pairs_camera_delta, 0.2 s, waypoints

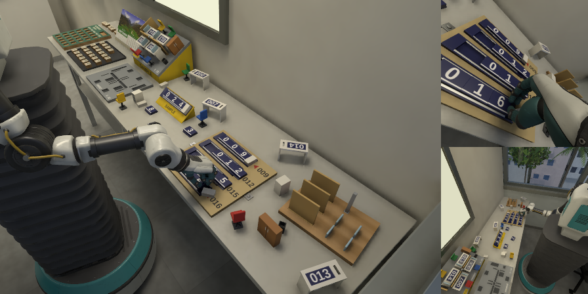R -59 117 937, 10 79 61, 84 -40 37, 8, tips 16 38 121, 23 59 122, 6 63 124, -10 42 58, -22 41 53. Base. Camera 754, -1 -74 -68

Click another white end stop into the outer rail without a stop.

position x=-2 y=+9 z=+6 rotation rx=+0.0 ry=-0.6 rz=+0.4 grip=+21 thumb thumb_x=-1 thumb_y=-14 thumb_z=+4 index index_x=+2 index_y=+13 index_z=+4 middle middle_x=+0 middle_y=+4 middle_z=+2 ring ring_x=+0 ring_y=-2 ring_z=+8 little little_x=+1 little_y=-2 little_z=+7 | base forward=+0 left=+0 turn_left=+0.0
